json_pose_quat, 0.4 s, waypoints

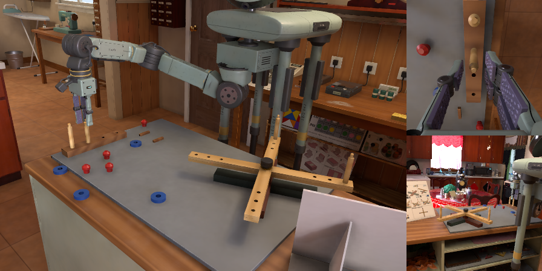R 741 -210 122, 0 0 -100, 9 -100 0, 32. Base. Camera 1207 828 556, -64 -65 -41, -72 69 4
{"arm": {"position": [0.741, -0.210, 0.122], "rotation": [0.001, -0.999, -0.043, 0.000], "gripper": 0.032}, "base": [0.000, 0.000, 0.000]}

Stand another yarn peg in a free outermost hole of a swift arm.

{"arm": {"position": [0.742, -0.210, 0.101]}}
